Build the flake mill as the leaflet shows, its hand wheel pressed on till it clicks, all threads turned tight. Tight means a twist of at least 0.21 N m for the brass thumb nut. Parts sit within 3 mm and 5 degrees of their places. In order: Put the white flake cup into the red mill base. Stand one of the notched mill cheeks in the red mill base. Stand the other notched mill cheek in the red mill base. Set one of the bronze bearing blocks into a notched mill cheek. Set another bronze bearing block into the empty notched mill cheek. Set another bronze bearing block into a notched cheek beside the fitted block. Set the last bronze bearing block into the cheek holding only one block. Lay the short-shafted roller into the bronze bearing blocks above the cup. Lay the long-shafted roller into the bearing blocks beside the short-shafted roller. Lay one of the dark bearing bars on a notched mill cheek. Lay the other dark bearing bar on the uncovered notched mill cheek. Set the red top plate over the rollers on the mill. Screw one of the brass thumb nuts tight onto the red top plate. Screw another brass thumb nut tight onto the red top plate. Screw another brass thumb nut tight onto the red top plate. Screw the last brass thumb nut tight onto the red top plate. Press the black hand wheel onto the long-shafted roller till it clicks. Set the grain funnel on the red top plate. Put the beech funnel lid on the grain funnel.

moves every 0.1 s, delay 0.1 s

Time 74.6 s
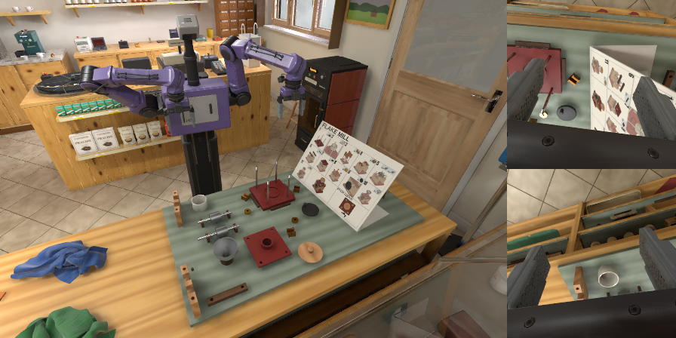C537 R419634511500600500595500532094e336581518 L541625520500600500595500532094e475564572

hold
R500497500 L500497500
R500490500e500491500 L500490500e500491500
R500480500e500482500 L500480500e500482500
R500472500e500474501 L500472500e500474501
R500470501e500472501 L500469501e501472501
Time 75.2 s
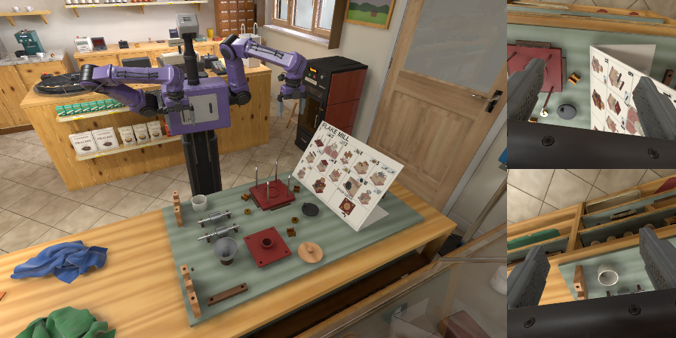C537 R419631510500600500595500532094e336579518 L541622520500600500595500532094e475562572

R500472501e500472501 L500472501e500473501
R500478500e500475499 L500478500e499474499
hold
hold
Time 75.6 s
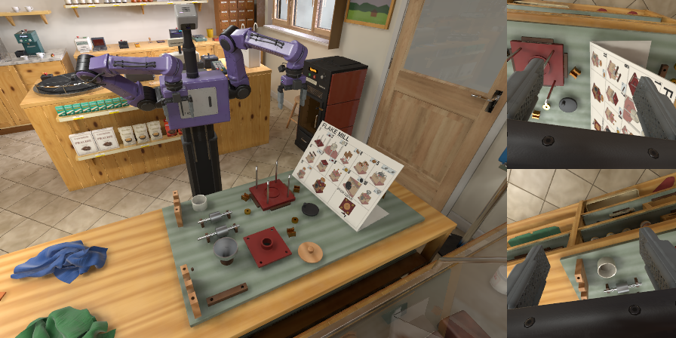C537 R419621511500600500595500532094e336570519 L541613521500600500595500532094e475553572

hold
hold
hold
hold
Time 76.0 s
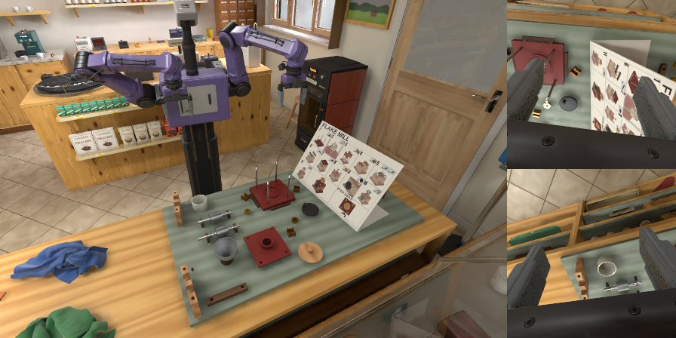C537 R419621510500600500595500532094e336568518 L541612520500600500595500532094e475551572

R503509491500503500486
R507521481500507500500
R512535467500513500500
R516543458500518500500
R518548453500522500500
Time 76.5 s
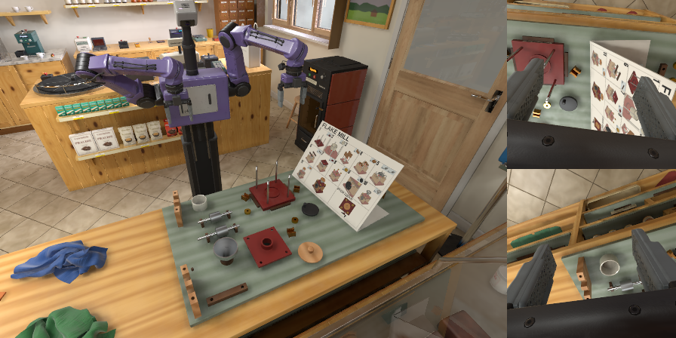C537 R421626506500600500597500526080e338570516 L540611521500600500595500532094e475551572

R518550452500524500500
R518551451499525500500
R518551451499526499500
R518552451499526499500
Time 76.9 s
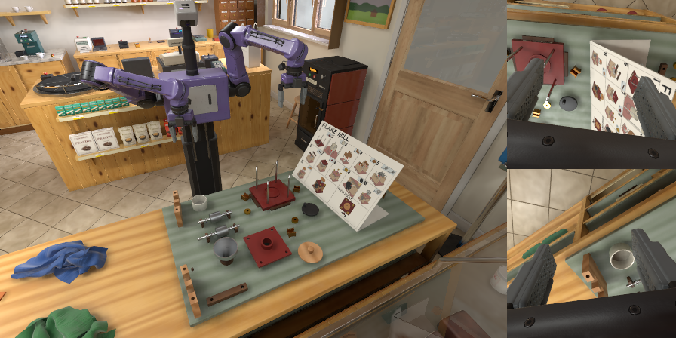C537 R427641490499600501600501500080e346575508 L541612520500600500595500532094e475551572

R518552450499526499500
R518551450499526500500
R518551450499526500500
R518551451499524500500
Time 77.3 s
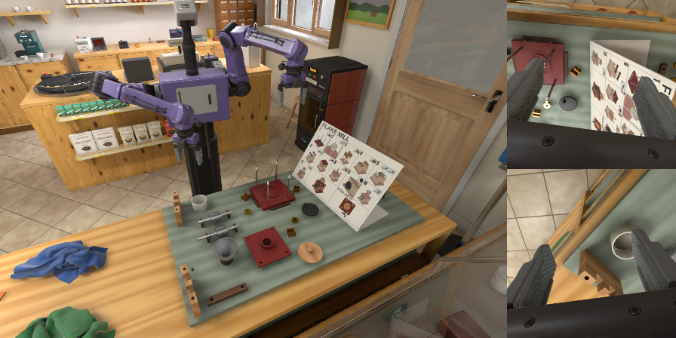C537 R432658474500600501596500471080e356583500 L541612520500600500595500532094e475551572

R518550452499522499500
R516544458499518499500
R513536465499514499500
R508522478499509499500
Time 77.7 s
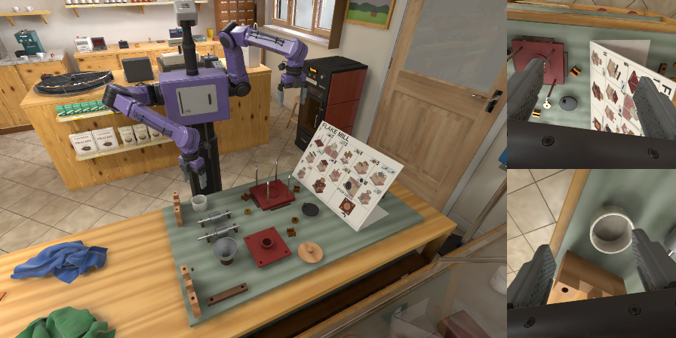C537 R438675459500600501585501448080e367594495 L541612520500600500595500532094e475551572

R504511489
hold
hold
hold
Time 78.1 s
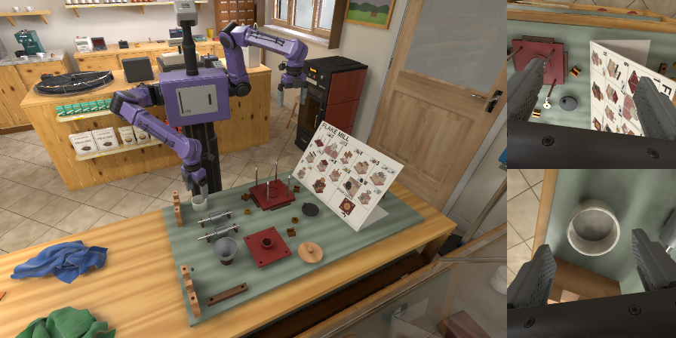C537 R440680453500600500581500441080e371599494 L541612520500600500595500532094e475551572

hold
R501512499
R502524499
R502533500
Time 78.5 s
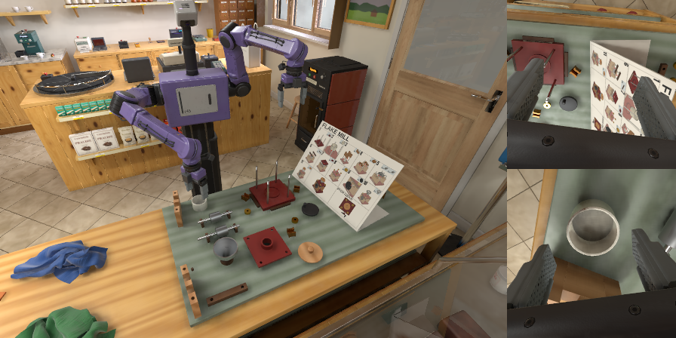C537 R440681453500600500581500441080e371599494 L541612520500600500595500532094e475551572

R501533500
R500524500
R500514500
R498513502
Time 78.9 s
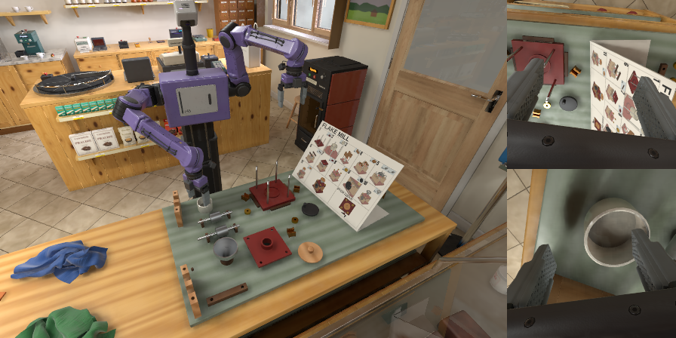C537 R441689452501600499581498441080e373604493 L541611521500600500595500532094e475551572

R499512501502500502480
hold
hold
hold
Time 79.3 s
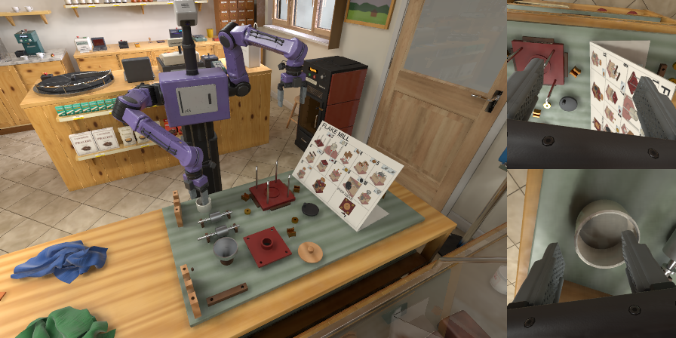C537 R441690452503600497581496441060e373604493 L541612521500600500595500532094e475551572

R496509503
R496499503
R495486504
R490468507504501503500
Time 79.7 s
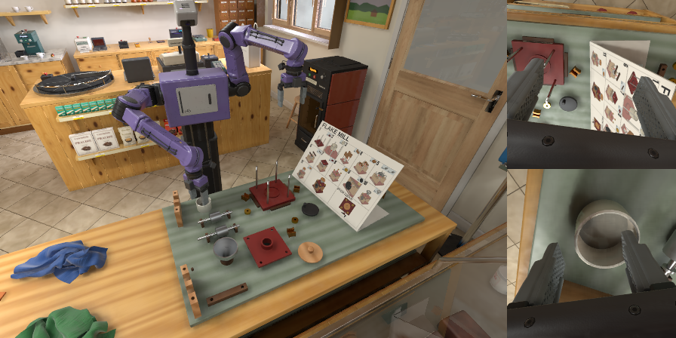C537 R441690452502600497581496441061e372604493 L541612521500600500595500532094e475551572

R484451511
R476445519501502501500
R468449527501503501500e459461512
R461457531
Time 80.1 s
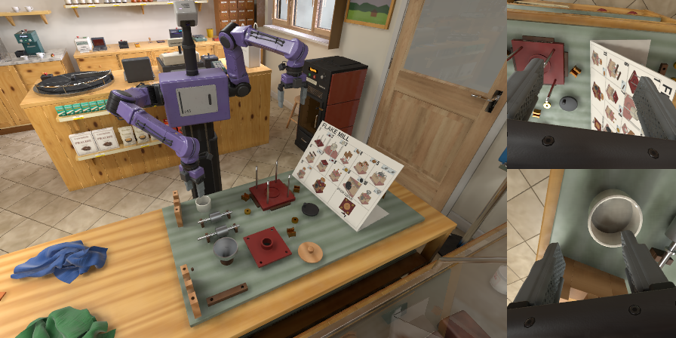C537 R437678455500600499580499440060e367596494 L541612520500600500595500532094e475551572

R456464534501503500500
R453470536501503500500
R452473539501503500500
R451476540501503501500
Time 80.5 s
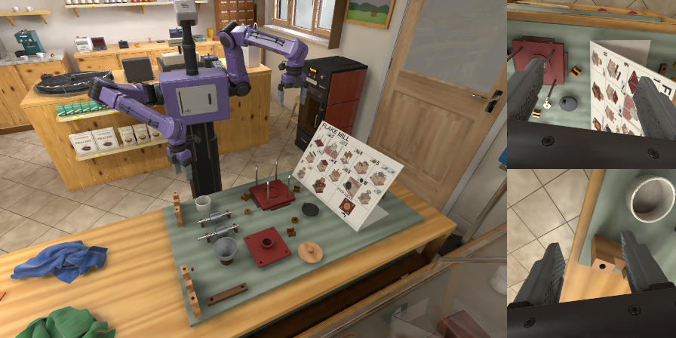C537 R424665466501600500578499438060e350586500 L541612520500600500595500532094e475551572

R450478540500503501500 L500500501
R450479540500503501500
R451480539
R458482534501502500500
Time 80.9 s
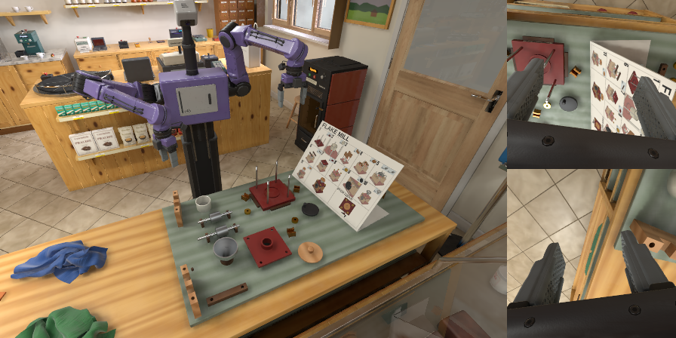C537 R408657478500600499576499435060e332583509 L541612520500600500595500532094e475551572

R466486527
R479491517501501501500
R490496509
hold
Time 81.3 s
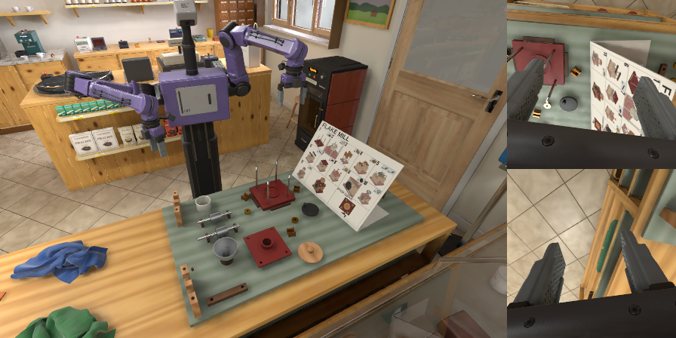C537 R396652488501600499575499434060e318585518 L540611521500600500595500532094e475551572

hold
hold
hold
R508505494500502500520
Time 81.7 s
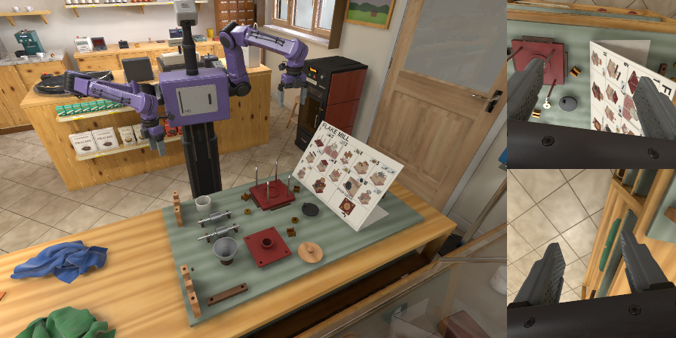C537 R395652489500600500575500433060e317585519 L541612520500600500595500532094e475551572

R519511486500504500500
R532519476500507500500
R542524469500509500500
R547527465500511499500
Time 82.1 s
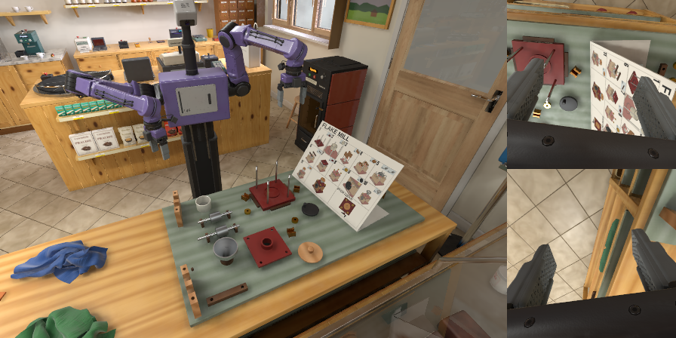C537 R400654485499600500572500431080e323584514 L540611521500600500595500532094e474551572

R549528464500513499500
R549528464499514499500
R550529464499514499500
R550529464499514499500
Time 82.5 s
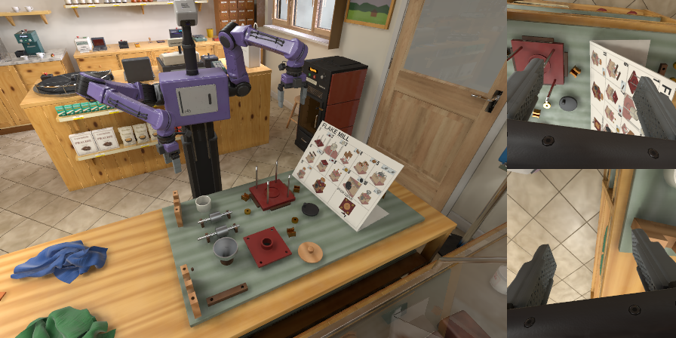C537 R415663474499600501562501422080e341584504 L541612520500600500595500532094e474551572

R551529463499513499500
R550529463499513499500
R548528464499512499500
R542524470499510499500
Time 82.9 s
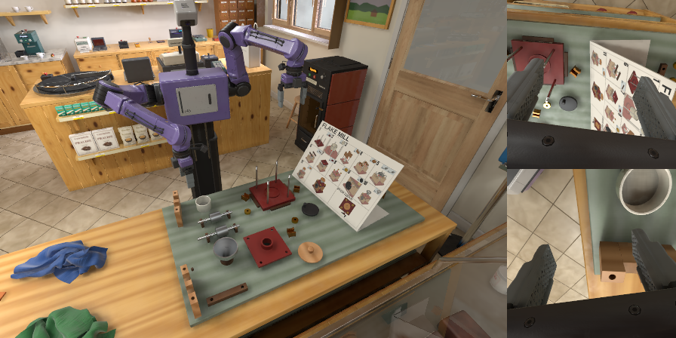C537 R431673462499600501550501413080e360591496 L541612520500600500595500532094e474551572

R533519476499507499500
R521512485499504499500
hold
R503501497
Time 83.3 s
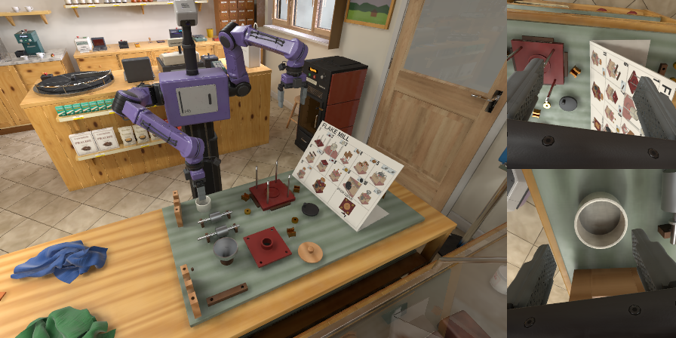C537 R443680453500600501541501409080e375599494 L541612520500600500595500532094e474551572

hold
hold
hold
R503512498
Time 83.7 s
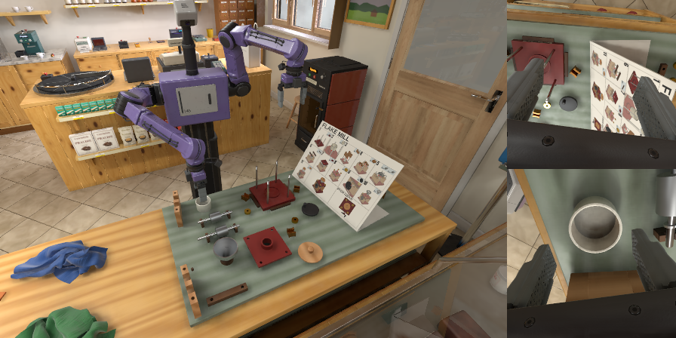C537 R444680452500600500541500409080e375600494 L541612520500600500595500532094e475551572

R504525497
R504534497
R502533498
R501525499
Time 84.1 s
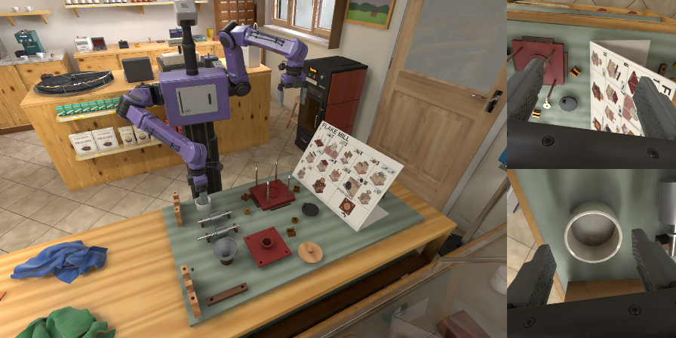C537 R445686452500600500541500409080e377604494 L541612521500600500595500532094e475551572

R500515500
hold
hold
hold
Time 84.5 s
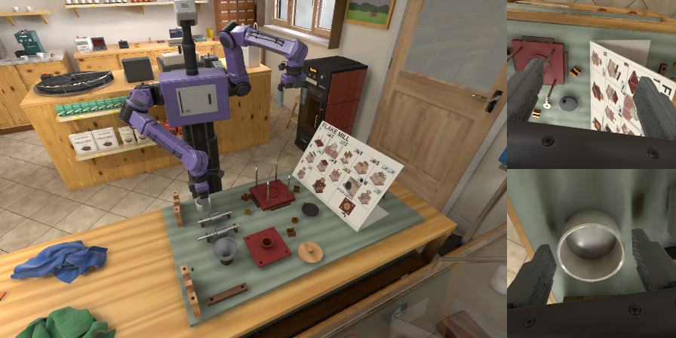C537 R445693451500600500541500409080e379607493 L541612520500600500595500532094e475551572

R500500500500500500480
hold
hold
R500500500500500500494
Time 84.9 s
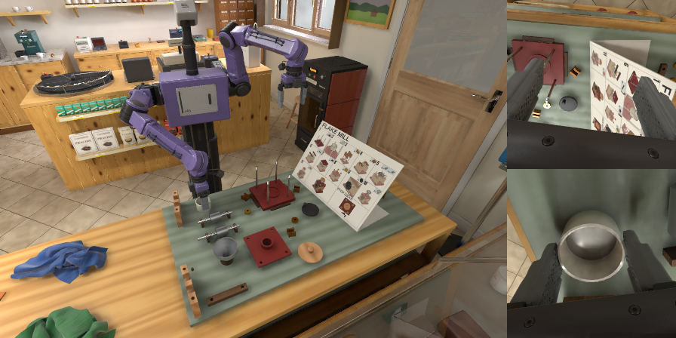C537 R445693451500600500541500409063e379608493 L541612520500600500595500532094e475551572

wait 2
R496494503
R490483508500501500500
R478472516
R465465525500502500500
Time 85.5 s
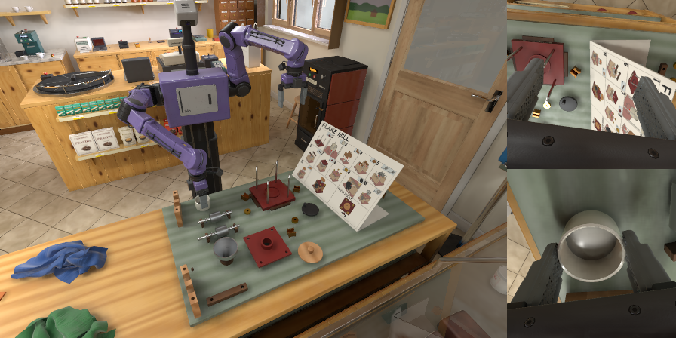C537 R443690452500600500540500409063e377606493 L541612520500600500595500532094e475551572

R455462533500502500500
R450460537501503500500
R448460539501503501500
R448460539501504501500e441470522
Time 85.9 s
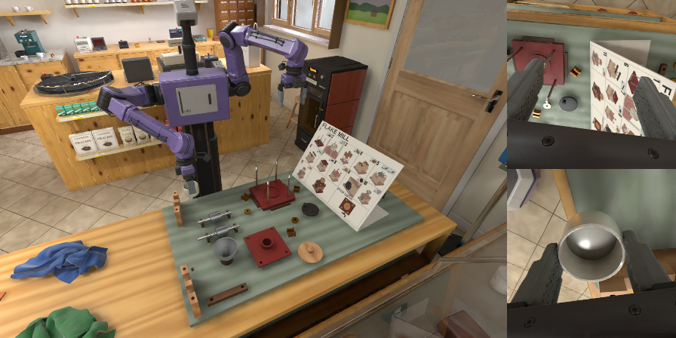C537 R429678463501600499538499407063e360595495 L541612520500600500595500532094e475551572

R448461539501504501500e441473527
R448461539
R448461540501503501500
R448461539501503501500
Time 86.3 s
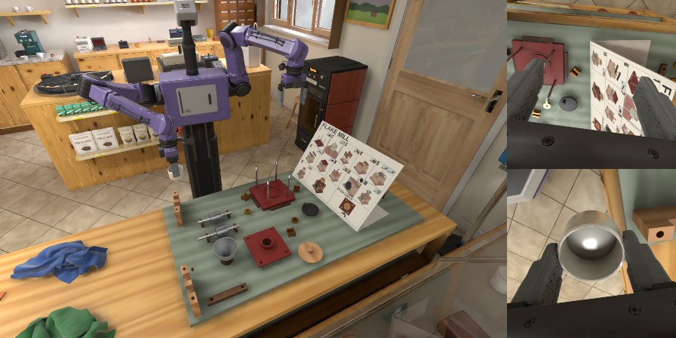C537 R413665475501600499534499406063e340586503 L541612520500600500595500532094e475551572

R452464536501503501500
R459469531
R471478523
R484488513501501501500
